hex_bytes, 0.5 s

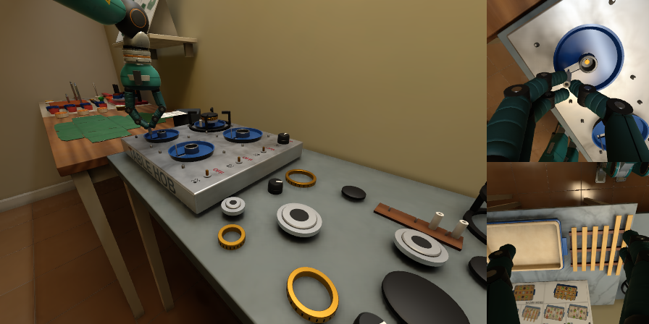R 399 -32 -308, 0 100 0, -71 0 71, 126, tips 0 -75 146, 12 74 147, -12 74 147. L -264 135 529, -5 100 1, 96 5 26, 0, tips 0 10 146, 12 -9 147, -12 -5 145. Base. Head 45 26. Camera 242, 0 44 90, 100 0 0

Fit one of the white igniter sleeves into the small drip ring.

8008008008008008000008008008008008008008008008007FE8118F6800800800FF2800800800800800800800800800800800800800800
